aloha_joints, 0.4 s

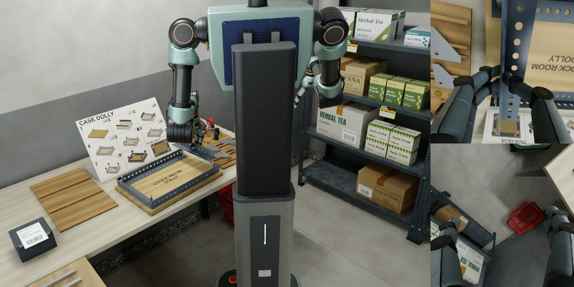R joints 20 10 90 10 -109 -90, 514 -301 221, 0 0 -100, 0 100 0, 126, tips 0 -75 146, 12 74 147, -12 74 147. L joints -17 7 113 7 -96 -42, 325 266 122, 0 0 -100, -71 71 0, 0, tips 0 7 145, 12 -5 146, -12 -5 146. Torso joints 917. Base. Camera -1157 120 895, 89 3 -46, 0 -100 -6
[-0.294, 0.127, 1.973, 0.123, -1.678, -0.737, 0.00, 0.000, 0.007, 0.145, 0.012, -0.005, 0.146, -0.012, -0.005, 0.146, 0.344, 0.180, 1.564, 0.179, -1.908, -1.572, 1.00, 0.000, -0.075, 0.146, 0.012, 0.074, 0.147, -0.012, 0.074, 0.147, 0.917, 0.000, 0.000, 0.000]

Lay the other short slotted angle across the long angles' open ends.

[-0.276, 0.094, 1.950, 0.092, -1.668, -0.761, 0.00, 0.000, -0.013, 0.133, 0.012, 0.011, 0.138, -0.012, 0.011, 0.138, 0.344, 0.181, 1.562, 0.181, -1.907, -1.572, 1.00, 0.000, -0.075, 0.146, 0.012, 0.074, 0.147, -0.012, 0.074, 0.147, 0.917, 0.000, 0.000, 0.000]
